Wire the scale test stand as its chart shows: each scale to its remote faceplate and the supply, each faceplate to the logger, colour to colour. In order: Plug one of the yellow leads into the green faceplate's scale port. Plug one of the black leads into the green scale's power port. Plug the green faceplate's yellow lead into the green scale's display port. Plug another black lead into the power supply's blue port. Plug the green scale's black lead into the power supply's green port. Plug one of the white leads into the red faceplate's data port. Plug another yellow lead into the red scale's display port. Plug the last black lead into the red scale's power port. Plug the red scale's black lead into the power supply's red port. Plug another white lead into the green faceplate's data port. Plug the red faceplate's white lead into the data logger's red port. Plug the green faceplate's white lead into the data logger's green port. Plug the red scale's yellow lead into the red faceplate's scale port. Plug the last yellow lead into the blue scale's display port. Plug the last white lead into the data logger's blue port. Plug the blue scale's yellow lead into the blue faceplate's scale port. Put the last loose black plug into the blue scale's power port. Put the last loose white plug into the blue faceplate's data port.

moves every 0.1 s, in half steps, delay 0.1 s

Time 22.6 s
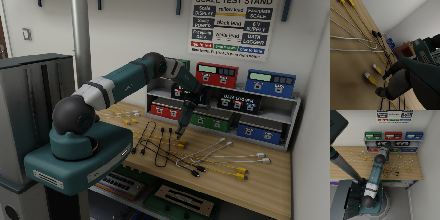C522 R525635511481598510460501409017t515525625i515569626m506544574e491546471

hold
R502500499500500500500
hold
hold
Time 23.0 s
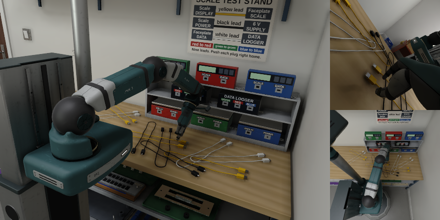C522 R525635511481598508458500409017t515525625i515569626m506544574e491547471

R500500500
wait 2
R504504495501500502500t500502500i500498500
R508508491
R513514490502500503500
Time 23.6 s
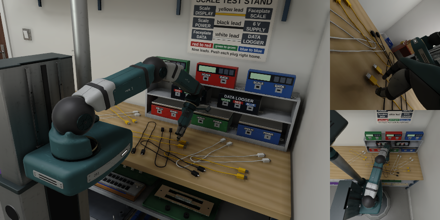C522 R526636510480598509459500409015t515526625i515568626m506544574e492548471

R516518491502498503500
R514520496
R512518500501500502500
R504514500
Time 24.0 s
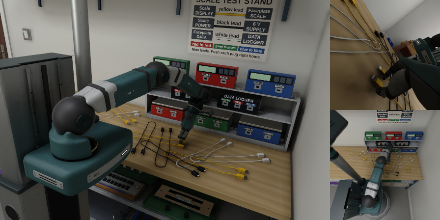C522 R529640509478597510459500409014t515527625i515568626m506544574e494553471

R503508501
hold
Rt500505500i500493500
hold
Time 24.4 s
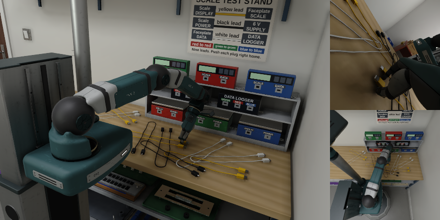C522 R529641509478597510459500409014t515527625i515568626m506544574e494554471

Rt500505500
Rt500505500i501491499
Rt500505500i502491499
Rt500505500i502490499
